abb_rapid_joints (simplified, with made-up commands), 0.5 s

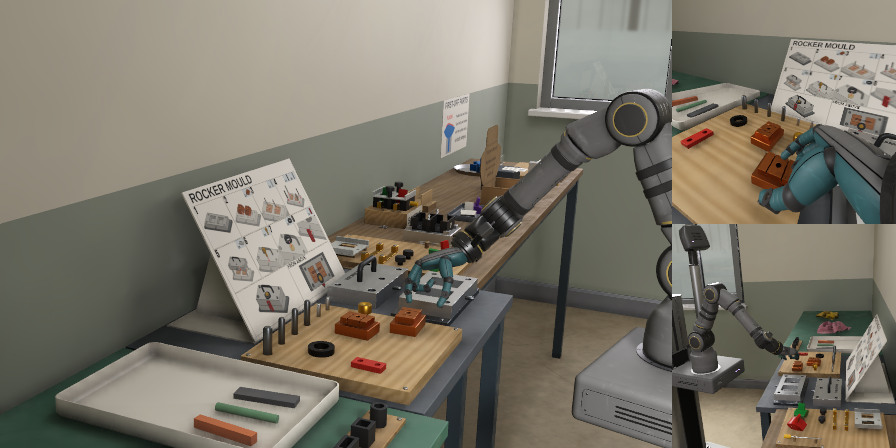R joints -2 19 -1 119 82 41 -69, 476 156 59, -18 59 -78, 96 29 0, 30, tips 13 10 104, 12 68 105, 5 37 62. Torso joints 493. Base. Camera -260 1368 557, 60 -76 -25, -78 -62 2
MoveAbsJ [-1.9,19.3,-1.3,118.8,82.4,40.9,-69.3], v10, fine, tool0;
g_MoveTo 29.6;
Set_thumb [12.6,10.4,104.4];
Set_index [12.3,68.5,105.3];
Set_middle [5.0,36.6,62.3];
Set_torso [492.6];
Set_base [0.0,0.0,0.0];

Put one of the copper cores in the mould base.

MoveAbsJ [-1.6,21.1,-2.2,114.6,79.2,42.2,-65.9], v40, fine, tool0;
g_MoveTo 30.0;
Set_thumb [12.2,9.9,104.4];
Set_index [12.2,68.9,105.3];
Set_middle [5.0,36.7,62.4];
Set_base [-0.1,-0.2,0.0];
